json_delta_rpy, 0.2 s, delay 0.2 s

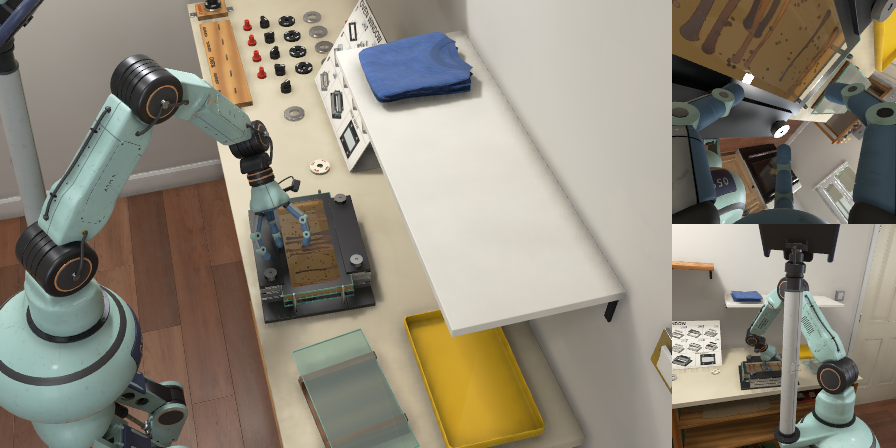R 429 89 113, 13 -61 -78, 9 -78 62, 89, tips 0 -52 147, 46 27 147, -46 26 147. Base. Camera 296 -1136 1491, 14 67 -73, 97 -24 -3

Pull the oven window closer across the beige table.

{"arm": {"position": {"x": -15.2, "y": 1.3, "z": -0.9}, "grip": 0.69}}
